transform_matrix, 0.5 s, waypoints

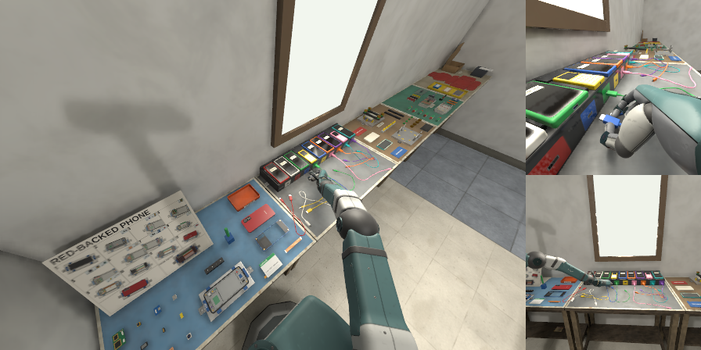R 631 582 18, 0 68 -73, 100 2 2, 4, tips 20 33 107, 19 59 108, 6 45 62. Base. Head 52 50. Camera -13 234 825, 40 51 -77, 79 -62 0
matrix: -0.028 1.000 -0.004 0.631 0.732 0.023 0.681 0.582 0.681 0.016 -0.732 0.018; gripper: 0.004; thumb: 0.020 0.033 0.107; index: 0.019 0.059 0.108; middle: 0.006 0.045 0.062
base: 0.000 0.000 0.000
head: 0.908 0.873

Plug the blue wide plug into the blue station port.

matrix: -0.085 0.996 -0.015 0.633 0.758 0.074 0.648 0.601 0.647 0.043 -0.761 0.015; gripper: 0.000; thumb: 0.021 0.042 0.103; index: 0.021 0.047 0.102
